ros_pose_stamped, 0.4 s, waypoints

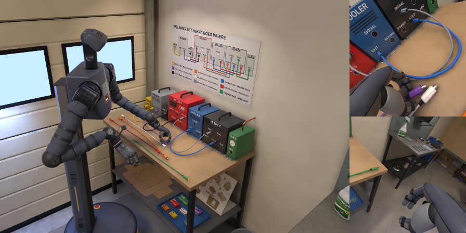R 288 -201 985, 16 10 -98, 86 -50 9, 23, tips 15 28 124, 24 66 126, 6 66 125, -10 41 66, -22 39 60. L 456 287 836, 4 -12 -99, -94 -33 0, 24, tips 15 -27 125, 24 -66 125, 6 -66 125, -10 -40 66, -21 -39 59. Base. Camera 505 -1532 1938, 1 90 -44, 100 0 3
right_pose: {position: {x: 0.2885, y: -0.2011, z: 0.9848}, orientation: {x: -0.861, y: -0.500, z: -0.095, w: 0.005}}
right_gripper: {position: 0.0230}
right_thumb: {thumb_x: 0.0150, thumb_y: 0.0279, thumb_z: 0.1244}
right_index: {index_x: 0.0243, index_y: 0.0658, index_z: 0.1257}
right_middle: {middle_x: 0.0062, middle_y: 0.0659, middle_z: 0.1254}
right_ring: {ring_x: -0.0097, ring_y: 0.0407, ring_z: 0.0661}
right_little: {little_x: -0.0215, little_y: 0.0389, little_z: 0.0596}
left_pose: {position: {x: 0.4559, y: 0.2872, z: 0.8355}, orientation: {x: 0.815, y: -0.576, z: 0.051, w: 0.035}}
left_gripper: {position: 0.0236}
left_thumb: {thumb_x: 0.0152, thumb_y: -0.0274, thumb_z: 0.1246}
left_index: {index_x: 0.0235, index_y: -0.0660, index_z: 0.1249}
left_middle: {middle_x: 0.0061, middle_y: -0.0658, middle_z: 0.1249}
left_ring: {ring_x: -0.0098, ring_y: -0.0402, ring_z: 0.0664}
left_little: {little_x: -0.0209, little_y: -0.0389, little_z: 0.0592}
base: {forward: 0.0000, left: 0.0000, turn_left: 0.000}

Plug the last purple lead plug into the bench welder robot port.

right_pose: {position: {x: 0.2886, y: -0.2018, z: 0.9848}, orientation: {x: -0.861, y: -0.500, z: -0.095, w: 0.006}}
right_gripper: {position: 0.0231}
right_thumb: {thumb_x: 0.0151, thumb_y: 0.0279, thumb_z: 0.1244}
right_index: {index_x: 0.0243, index_y: 0.0654, index_z: 0.1257}
right_middle: {middle_x: 0.0066, middle_y: 0.0659, middle_z: 0.1254}
right_ring: {ring_x: -0.0097, ring_y: 0.0407, ring_z: 0.0645}
right_little: {little_x: -0.0213, little_y: 0.0389, little_z: 0.0597}
left_pose: {position: {x: 0.4600, y: 0.2774, z: 0.8329}, orientation: {x: 0.815, y: -0.576, z: 0.051, w: 0.036}}
left_gripper: {position: 0.0233}
left_thumb: {thumb_x: 0.0154, thumb_y: -0.0279, thumb_z: 0.1239}
left_index: {index_x: 0.0233, index_y: -0.0668, index_z: 0.1255}
left_middle: {middle_x: 0.0070, middle_y: -0.0684, middle_z: 0.1265}
left_ring: {ring_x: -0.0099, ring_y: -0.0403, ring_z: 0.0668}
left_little: {little_x: -0.0211, little_y: -0.0388, little_z: 0.0587}
base: {forward: 0.0000, left: 0.0000, turn_left: -0.001}
